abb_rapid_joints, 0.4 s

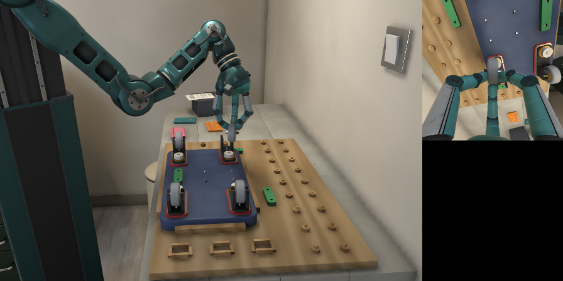R joints -85 33 93 -40 -106 -127, 191 462 966, 0 0 -100, -97 -23 0, 17, tips 0 -18 151, 16 9 151, -13 7 151. Torso joints 705. Base. Camera 922 -137 1323, -75 53 -40, 59 81 -1
MoveAbsJ [-84.8,33.1,92.6,-39.8,-106.5,-126.8], vmax, fine, tool0;
g_MoveTo 16.8;
Set_thumb [0.0,-17.7,151.3];
Set_index [15.5,9.0,151.1];
Set_middle [-12.5,7.2,150.6];
Set_torso [704.6];
Set_base [0.0,0.0,0.0];

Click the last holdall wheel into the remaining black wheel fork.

MoveAbsJ [-92.4,35.1,89.7,-36.6,-102.6,-129.7], vmax, fine, tool0;
g_MoveTo 1.8;
Set_thumb [1.0,-0.5,142.2];
Set_index [-3.5,-7.1,137.1];
Set_middle [3.5,-1.8,140.6];
Set_base [-0.1,0.0,0.0];
